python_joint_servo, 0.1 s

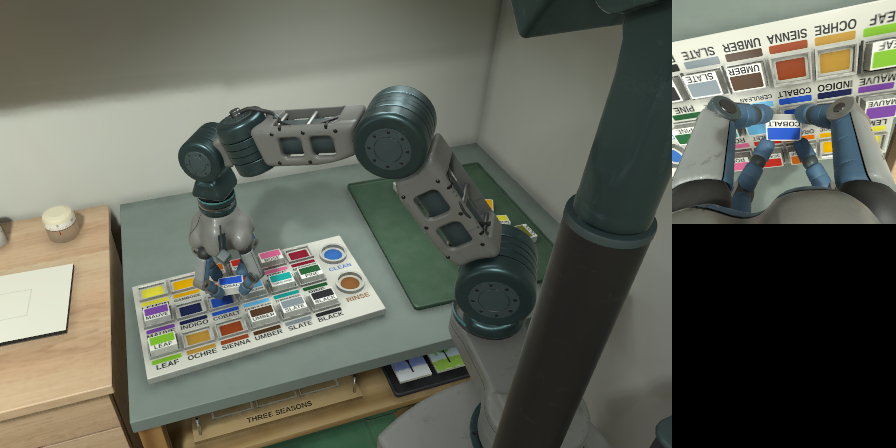R joints 11 -62 30 82 0 68 16, 503 307 70, -1 -1 -100, 83 56 -1, 43, tips 0 -31 157, 30 0 157, 0 31 157, -31 0 157. Torso joints 529. Base. Camera -250 427 774, 72 -31 -62, -39 -92 0
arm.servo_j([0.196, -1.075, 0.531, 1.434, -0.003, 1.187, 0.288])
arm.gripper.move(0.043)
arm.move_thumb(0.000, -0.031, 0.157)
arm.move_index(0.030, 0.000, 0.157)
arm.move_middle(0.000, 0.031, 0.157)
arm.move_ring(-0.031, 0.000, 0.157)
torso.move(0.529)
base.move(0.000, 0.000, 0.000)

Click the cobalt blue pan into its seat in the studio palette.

arm.servo_j([0.155, -1.048, 0.574, 1.373, 0.003, 1.196, 0.139])
arm.gripper.move(0.028)
arm.move_thumb(0.000, -0.021, 0.153)
arm.move_index(0.013, 0.000, 0.150)
arm.move_middle(0.000, 0.014, 0.150)
arm.move_ring(-0.012, 0.000, 0.149)
